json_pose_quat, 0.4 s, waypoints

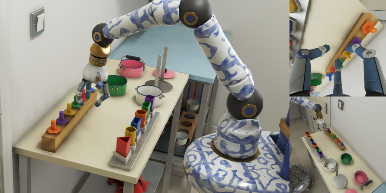R 532 -216 155, 13 -7 -99, 91 -39 15, 45, tips 0 -30 147, 26 16 146, -26 15 147. Base. Camera 612 1194 885, -17 -88 -44, -98 14 10
{"arm": {"position": [0.532, -0.216, 0.155], "rotation": [0.068, 0.834, 0.546, 0.035], "gripper": 0.045, "thumb": [0.000, -0.030, 0.147], "index": [0.026, 0.016, 0.146], "middle": [-0.026, 0.015, 0.147]}, "base": [0.000, 0.000, 0.000]}

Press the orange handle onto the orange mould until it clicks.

{"arm": {"position": [0.651, -0.163, 0.134], "rotation": [0.044, 0.829, 0.557, 0.022], "thumb": [0.000, -0.031, 0.147], "index": [0.027, 0.016, 0.146], "middle": [-0.026, 0.016, 0.147]}}
